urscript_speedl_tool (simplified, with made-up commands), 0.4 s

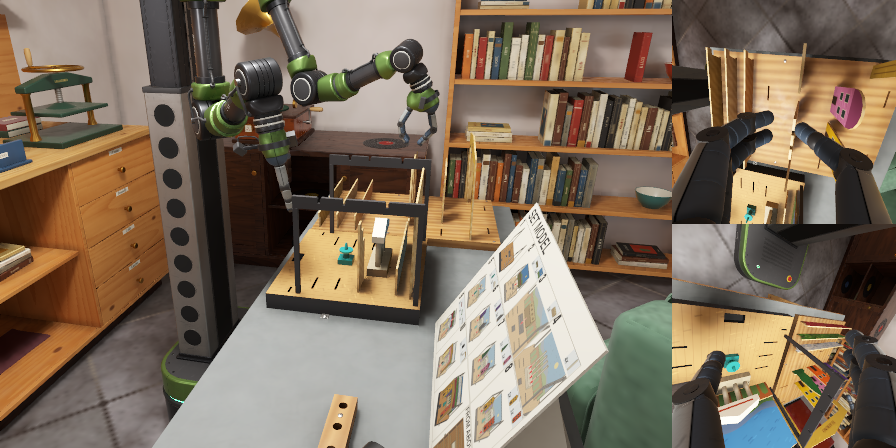R -112 327 1073, 12 83 55, -18 -53 83, 126, tips 0 -75 145, 12 74 146, -12 74 146. L 226 319 1444, -15 98 14, 96 17 -20, 23, tips 0 21 146, 12 -19 146, -12 -19 146. Base. Camera 529, 0 38 93, 100 0 0

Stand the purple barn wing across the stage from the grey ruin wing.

right: speedl(in_tool([0.000, 0.001, 0.000, 0.00, 0.00, 0.00]), a=5)
right: rq_move(0)
right: set_thumb([0.000, 0.000, 0.000])
right: set_index([0.000, 0.000, 0.000])
right: set_middle([0.000, 0.000, 0.000])
left: speedl(in_tool([0.110, 0.032, 0.119, -0.06, 0.04, -0.02]), a=5)
left: rq_move(208)
left: set_thumb([0.000, 0.000, 0.000])
left: set_index([0.000, 0.000, 0.000])
left: set_middle([0.000, 0.000, 0.000])
set_base([0.000, 0.000, 0.000])
